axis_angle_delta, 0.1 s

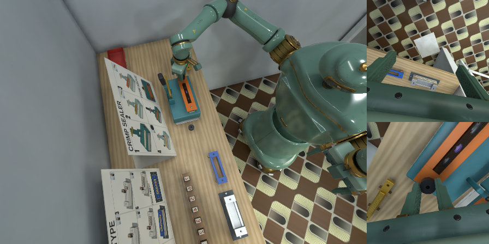R 601 -362 102, -1 -1 -100, 71 70 -1, 26. L 381 239 278, 0 0 -100, 0 100 0, 110. Base. Camera 794 150 876, -13 -35 -93, -92 38 -2

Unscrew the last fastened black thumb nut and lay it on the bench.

right position: 0.1 0.0 0.0; rotation: -0.03 -0.09 1.00 2.3; gripper: 0.0
left position: 0.0 0.0 0.0
base: 0.0 0.0 0.0
